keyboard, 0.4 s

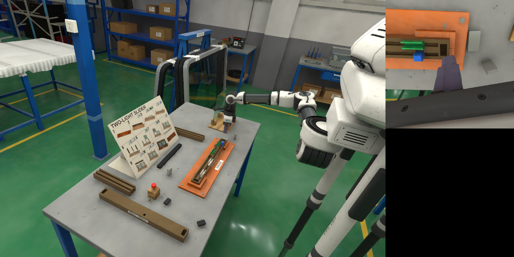R 263 702 1127, 0 100 1, 19 -1 98, 0. Base. Camera 804, 5 53 85, 100 -9 0

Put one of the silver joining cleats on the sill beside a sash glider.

> d6 f9 w19 q27 z58
